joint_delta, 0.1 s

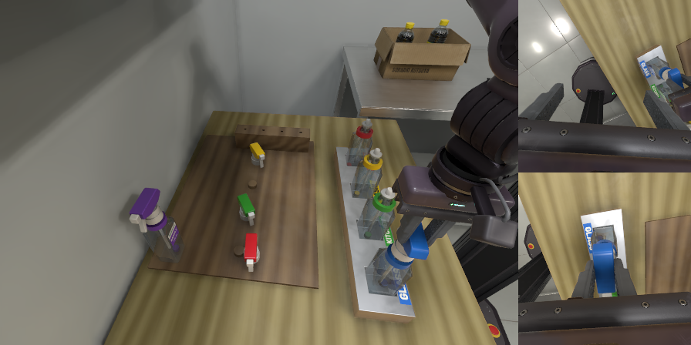R joints 108 55 -125 116 -68 0 -63, 411 -254 211, 0 0 -100, 52 -86 0, 24. L joints 146 -8 -135 99 -28 48 -159, 441 -51 385, 0 0 -100, 0 -100 0, 110. Torso joints 921. Base. Camera 723 -284 562, -52 -49 -70, -67 74 -2

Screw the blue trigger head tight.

R495501502499501498569476 L499500500500500499500500 B500500500
